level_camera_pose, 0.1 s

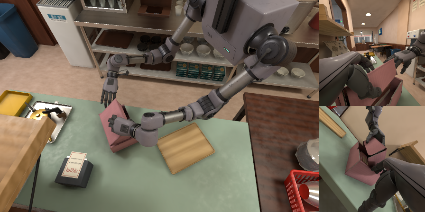R -274 820 583, -19 90 -39, 9 -38 -92, 96, tips 15 -12 123, 26 105 125, 5 106 125, -16 106 122, -40 102 103. L -189 749 421, -26 74 62, 94 35 -3, 53, tips 16 -13 125, 24 -80 125, 5 -83 125, -14 -82 122, -34 -77 109. Base. Camera 885, 0 83 56, 100 0 0
R431705396481590461509462408096t500500500i500500500m500500500r500500500l500500500 L453687355474574562594535497053t500500500i500500500m500500500r500500500l500500500 B500500500

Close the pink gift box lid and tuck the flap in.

R432707396481591463509464407088t500501500i499495501 L453688355474574562594535497052t499499500i500500501m500503500r500501500
